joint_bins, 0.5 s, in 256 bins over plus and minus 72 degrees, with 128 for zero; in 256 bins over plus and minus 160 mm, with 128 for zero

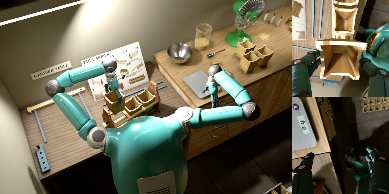R joints 109 140 -76 130 114 -92 -169, 263 -464 156, -2 0 -100, -100 -9 2, 126, tips 0 -76 146, 12 74 147, -12 74 147. L joints 142 65 -65 119 132 -102 115, 321 102 291, -1 1 -100, -92 -39 1, 83, tips 0 51 145, 12 -49 146, -12 -49 147. Torso joints 389. Base. Camera -712 158 1443, 64 -15 -75, -25 -97 -2

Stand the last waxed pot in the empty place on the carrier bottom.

128 128 128 128 128 128 128 255 128 128 128 128 128 128 128 128 128 123 129 126 139 124 135 132 139 128 128 128 128 128 128 128 128 128 128 128 128 128
